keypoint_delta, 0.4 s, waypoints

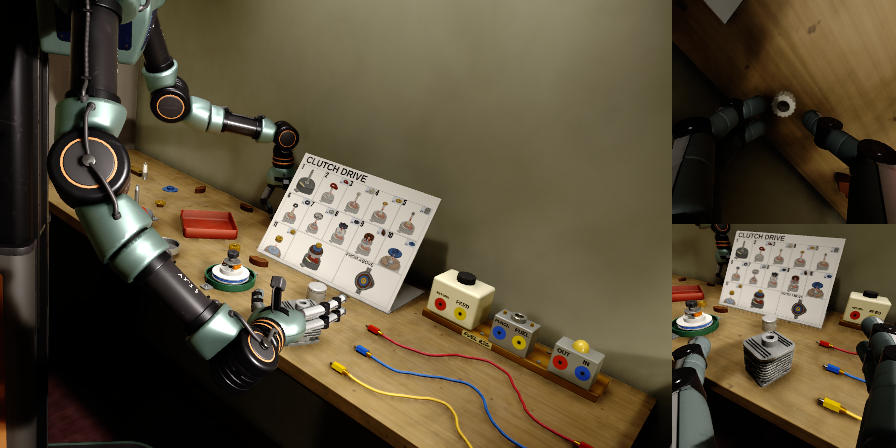R 14 462 888, 26 7 96, 96 -14 -25, 126, tips 0 -75 146, 12 74 147, -12 74 147. L -67 558 1592, 9 99 6, -98 10 -16, 31, tips 0 24 145, 12 -23 147, -12 -23 147. Base. Camera 599, 6 33 94, 99 -17 0

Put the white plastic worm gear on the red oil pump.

R500500500500500500500500500 L501522500505500501496501499t500500500i500500499m500500499 B500500500
